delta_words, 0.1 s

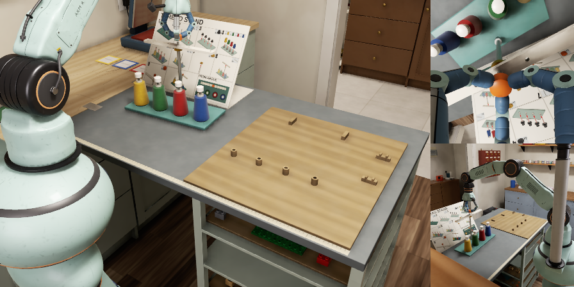R -136 452 1398, -5 100 3, -2 -3 100, 20, tips 0 -19 132, 15 8 131, -16 9 131. Base. Camera 707, -1 53 85, 100 2 0

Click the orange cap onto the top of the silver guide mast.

R down 4 tipnear 1 tipright 1 close 15t500514490i482491487m518490486
